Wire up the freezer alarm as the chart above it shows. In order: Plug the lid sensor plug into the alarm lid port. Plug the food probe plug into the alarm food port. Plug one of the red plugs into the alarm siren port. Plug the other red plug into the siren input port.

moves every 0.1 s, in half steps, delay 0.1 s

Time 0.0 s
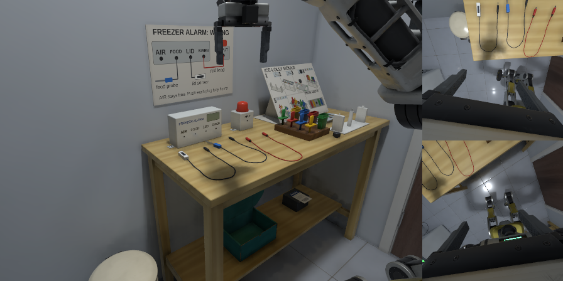C521 R616501414501600500595499532110e686459416 L521513412500600500595500532110e536477344

hold
B501500503
B503500510
B505500520
B508500530
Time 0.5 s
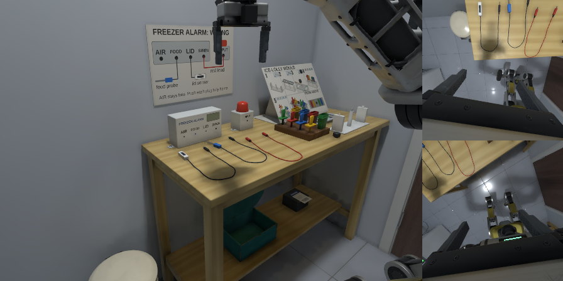C521 R614501414500600500594499534110e685459417 L520513410500600500594500534110e536477343

L499500497 B510500539
R498500499 B513501548
B515501556
B517501564
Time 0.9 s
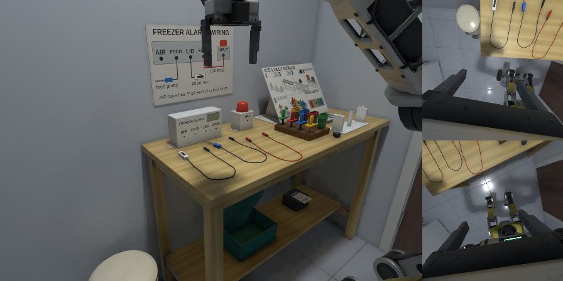C521 R605501414500600501589499545110e677459425 L512513398500600500589500545110e536477334

B518501570
L501500498 B519501575
B521502578
B522502581
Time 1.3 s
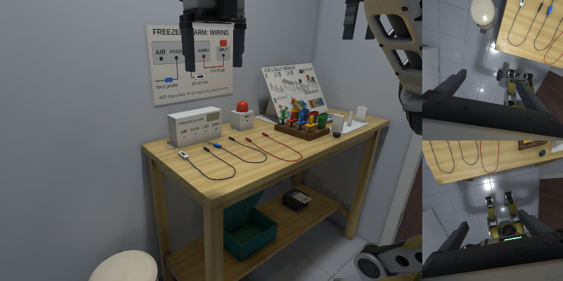C521 R590501410500600501578499563110e658459436 L502513375500600500578500563110e539477318

B522502582
B521501582
B521501581
B520501579
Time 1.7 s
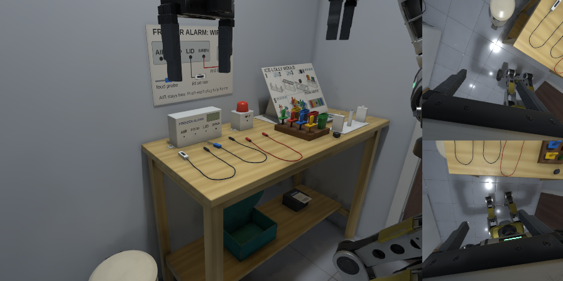C521 R574501403500600501560499580110e634459444 L497513347500600500560500580110e547477301

B520502575
B518502569
B517501563
B515500557
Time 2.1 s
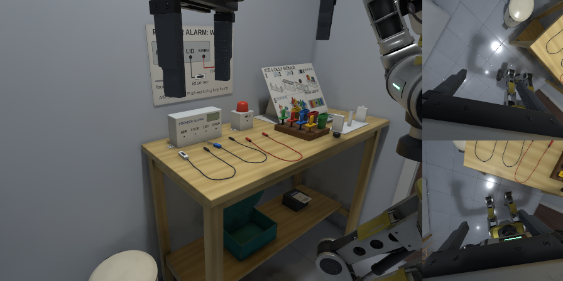C521 R561501393500600501542499591110e611459446 L499514322500600501541500591110e558477287

B513500549
L499500502 B510501540
B508501530
B506500521
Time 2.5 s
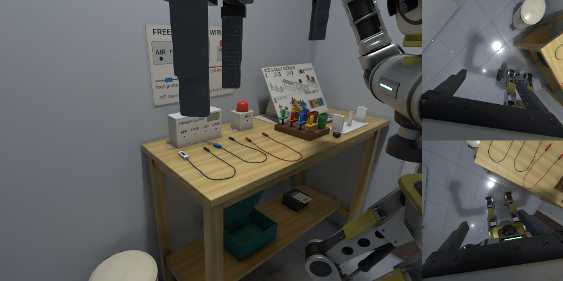C521 R555501385500600501529499596110e595459444 L502514306500600500528500596110e566477280

L499498502 B503500511
R501500503
L499500502
hold
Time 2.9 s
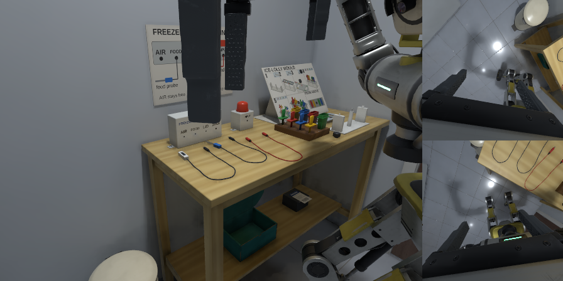C521 R554501384500600501526499597110e591459443 L503513303500600500526500597110e569477278

hold
hold
R499502502500500500460
R488516515501504503460
R476532532503508503460
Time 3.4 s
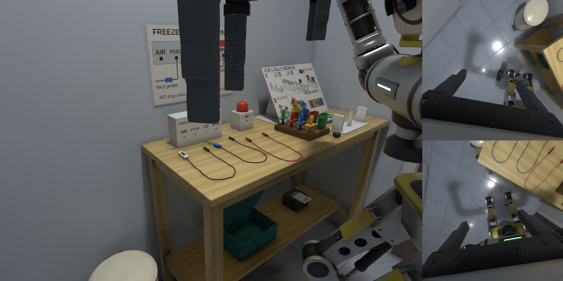C521 R554501384500600501526499596095e591459444 L503513304500600500526500597110e568477278

R464550549502512505460
R456562561504516506460
R452570566506518508485e496512537
R449572567506518508500e497512533
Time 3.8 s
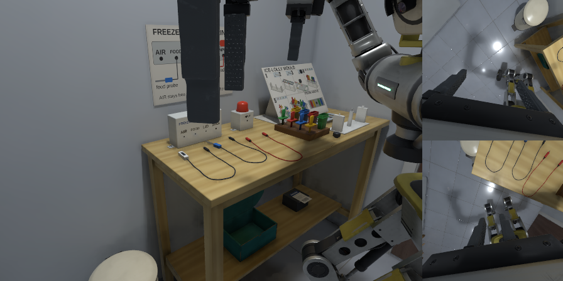C521 R546513395496600504536498593025e590462451 L503513304500600500526500597110e568477278

R448572569506518508500
R448570571506518508500
R450570571507520509500
R450572570507520509500e488516521
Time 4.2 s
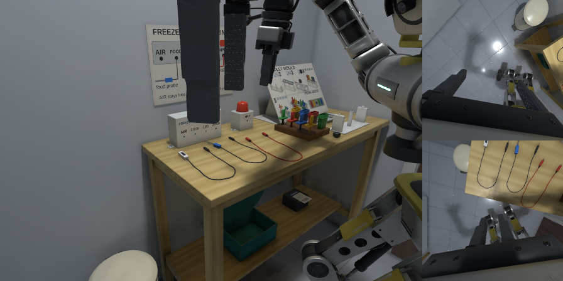C521 R535528410491599509548497588025e588465458 L503513304500600500526500597110e568477278

R450572570506518508500e485518518
R448570569506518508500e481520517
R450572570507518509500e476526519
R450572570507518511500e470542532
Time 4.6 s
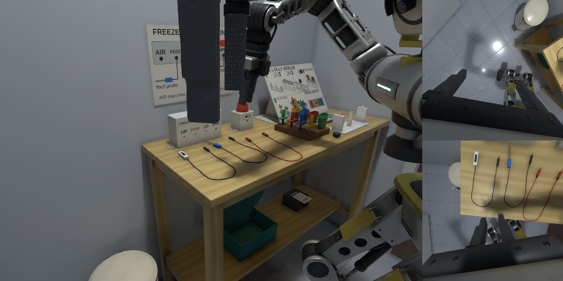C521 R524543425487598515560496580025e584469462 L503513304500600500526500597110e568477278

R450572571505518510500e464558543
R448570571506520508500e464566543
R450570570506520508500e467566535
R450570570507518509500e470568532
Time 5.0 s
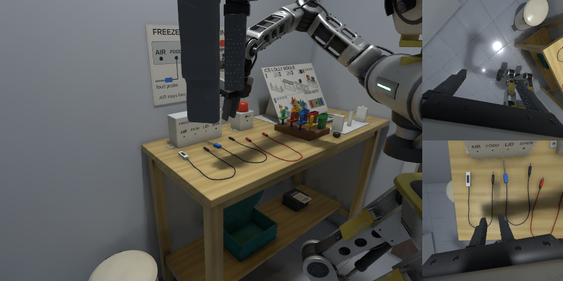C521 R513559440483596521571497570025e577481470 L503513304500600500526500597110e568476278

R450570570507518509500e472572531
R451568568506518508500e475568523
R456560561506516508500e481552512
R463552553506512508500e484546509
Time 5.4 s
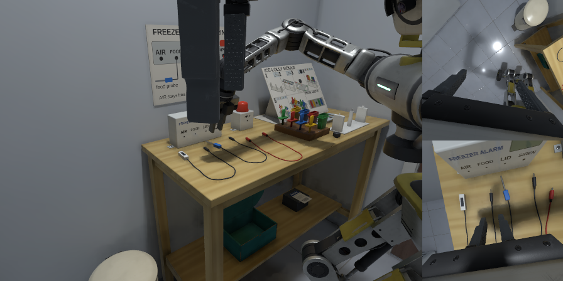C521 R503574455481594528580498560025e571496476 L503513304500600500526500597110e568477278

R472540539504510506500e487544508
R479528529501508504500e493534508
R488514515501504503500
R496504505
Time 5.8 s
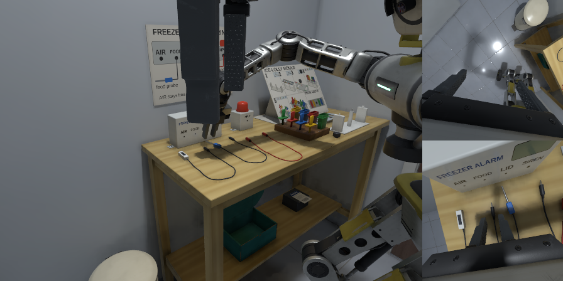C521 R498581463480593531584500555025e568504478 L503514304500600500526500597110e568477278

hold
hold
R499516504500502500500
R495532507
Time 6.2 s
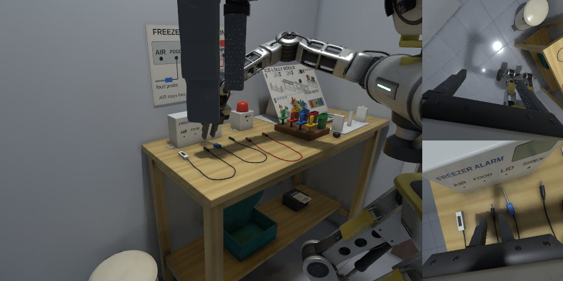C521 R498582463480593532584500555025e568505478 L503513304500600500526500597110e568477278

R495542507500504500500
R495542507
R495538507499504502500
R495532507
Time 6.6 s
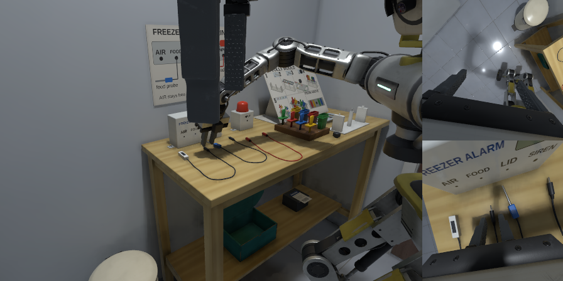C521 R497590464480593532585500553025e566509477 L503513304500600500526500597110e568477278

R496524505500502500500
R497516503
R499508502
Re501508504
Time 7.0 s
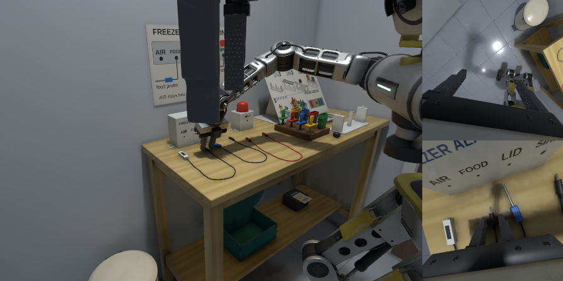C521 R496595465481593532586500551025e565513477 L503513304500600500526500597110e568477278

hold
R500500500
R498500499500500500475
hold
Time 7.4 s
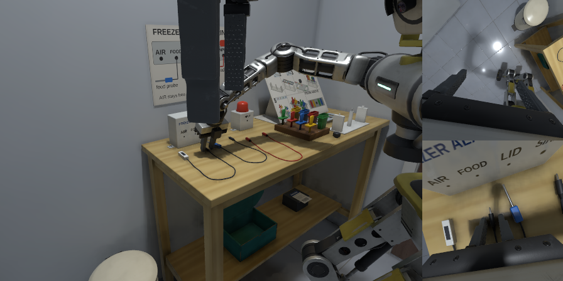C521 R496595465481593532586500551020e565514477 L503513304500600500526500597110e568476278

hold
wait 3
R502480501
R504460506500498500500
R514450526500494500500
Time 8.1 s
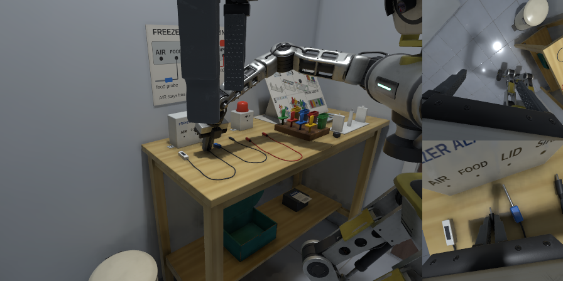C521 R496594465481593532586500551009e565513477 L503513304500600500526500597110e568476278

R526456547500490500500
R522470558500490500500
R513486555500490500500
R499500544
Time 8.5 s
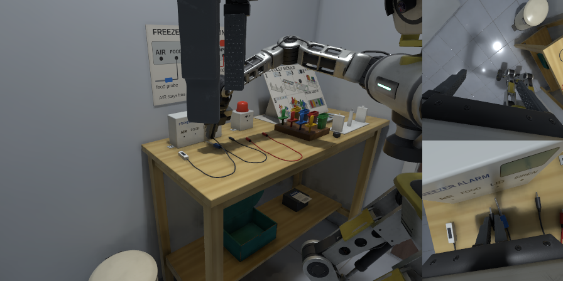C521 R500585474478593531583500556009e573508485 L503513304500600500526500597110e568476278

R491506531
R490506516
hold
R500500500
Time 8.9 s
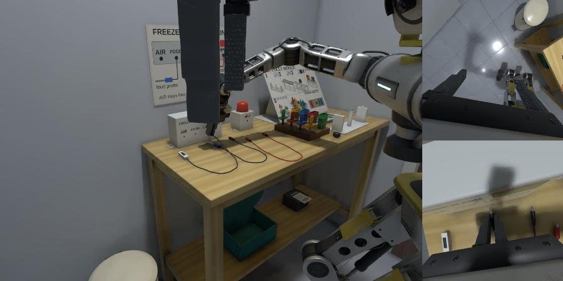C521 R499585481478593530581500559009e575509487 L503513304500600500526500597110e568476278

hold
hold
hold
R503500503
R506500508
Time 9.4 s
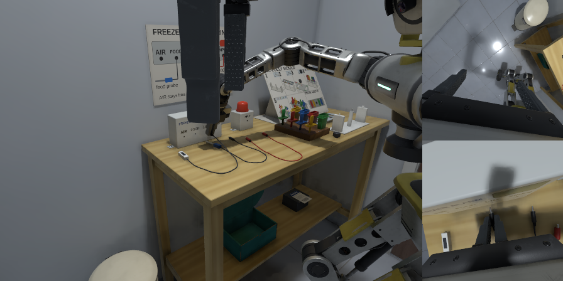C521 R499585481478593530581500559009e575509487 L503513304500600500526500597110e568476278

R507500511
R505500510
R501500509
R497500509
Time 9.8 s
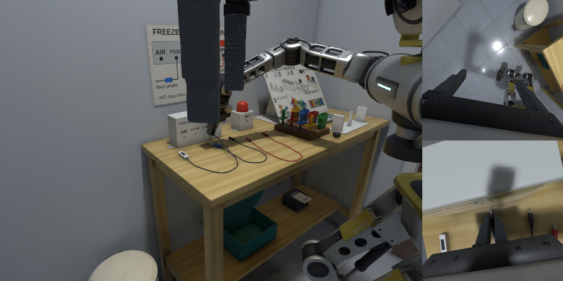C521 R500585483478593530581500558009e576509488 L503513304500600500526500597110e568476278

R492500510
R492500510
R493500508
R494500511
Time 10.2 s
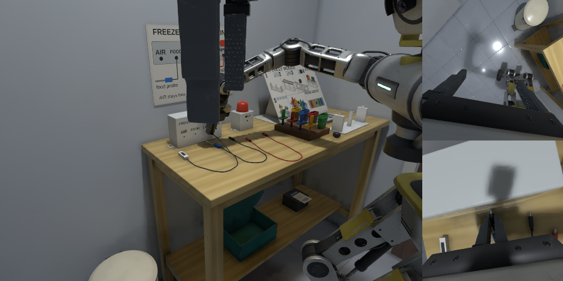C521 R499585484478593530581500559009e576510488 L503513304500600500526500597110e568476278

R494500513
R491500514502500501500
R491500514
R490500516
